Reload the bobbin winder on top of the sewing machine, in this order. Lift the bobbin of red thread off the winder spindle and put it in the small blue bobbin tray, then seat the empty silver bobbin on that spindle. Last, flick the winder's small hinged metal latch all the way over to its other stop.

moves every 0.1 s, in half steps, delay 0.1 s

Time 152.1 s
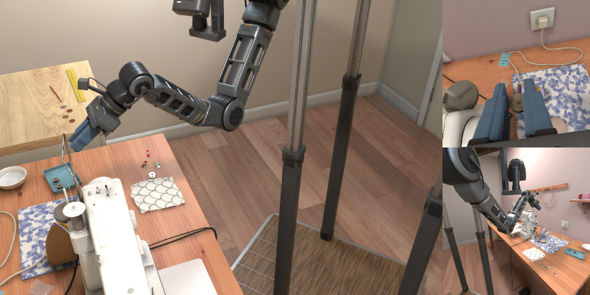C536 R404686502428564473465500594019e502701563

R458552584501512502500
R464558577501512502500
R467566575500512500500
R468572573500512500500
R469574570500512500500
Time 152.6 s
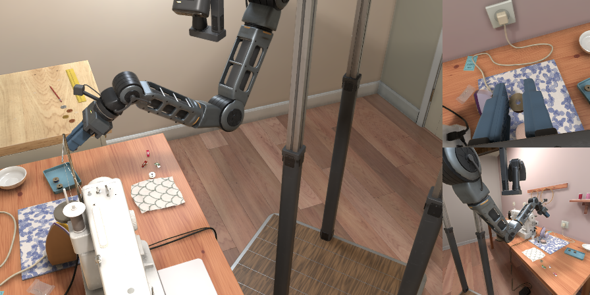C536 R393703524426564481476500597019e502709576

R469574570500510500500
R471572569500510500500
R473572568500510500500
R472572567501510502500
R471574569501510502500
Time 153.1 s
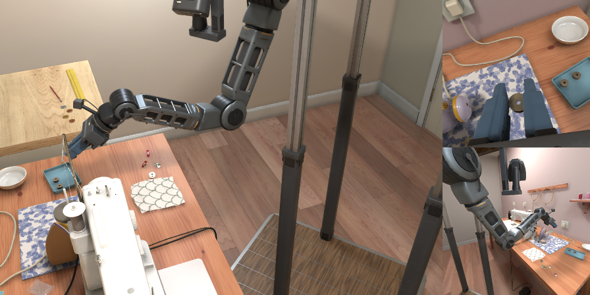C536 R385724543424565489485500599019e505715587

R470574567500510500500
R469576570500512500500
R470572567500510500500
R471574569500510500500
R472570567498510501500
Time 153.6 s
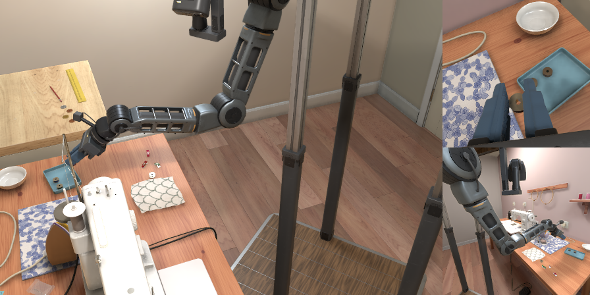C536 R376746562424565496495500600019e505718594

R474564561498510501500
R479552550500508500500
R487536537
R493520523501504502500
R498506510
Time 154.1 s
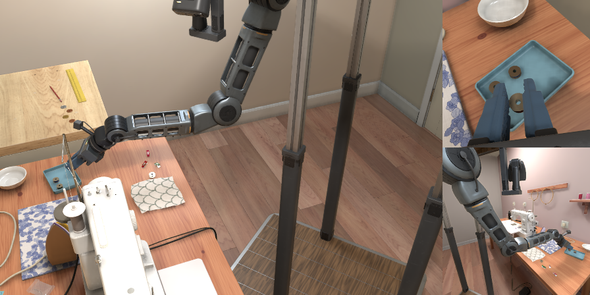C536 R370761575424565501502500600019e502718597

R501500502500500500500
hold
hold
R503494501
hold
R496498500
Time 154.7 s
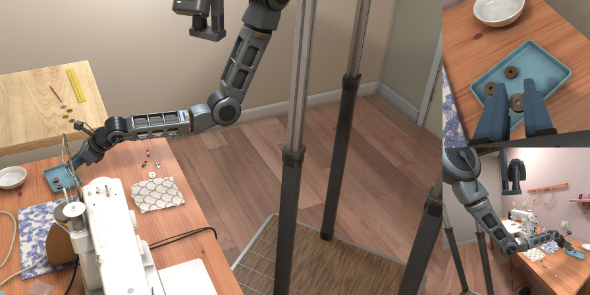C536 R370762576423564502503500600019e502718597

R482504500
R468512502
R457524503
R463528502
R483530501
